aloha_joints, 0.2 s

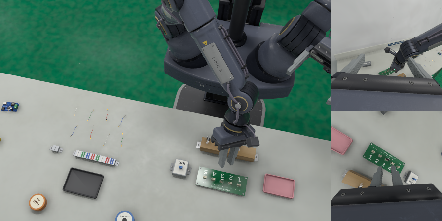R joints -42 41 -1 101 -53 41 40, 480 49 85, 47 -1 -88, 54 -79 29, 21. L joints -19 -46 -23 139 41 28 97, 324 205 319, 82 -55 -16, -56 -83 -4, 110. Torso joints 492. Camera 876 -5 1102, -45 -14 -88, -24 97 -3
[-0.335, -0.802, -0.409, 2.432, 0.714, 0.492, 1.691, 1.00, -0.728, 0.723, -0.026, 1.758, -0.928, 0.718, 0.703, 0.19, 0.492]

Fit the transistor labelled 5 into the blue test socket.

[-0.334, -0.803, -0.408, 2.432, 0.713, 0.492, 1.692, 1.00, -0.776, 0.699, -0.019, 1.849, -1.127, 0.710, 0.575, 0.19, 0.492]
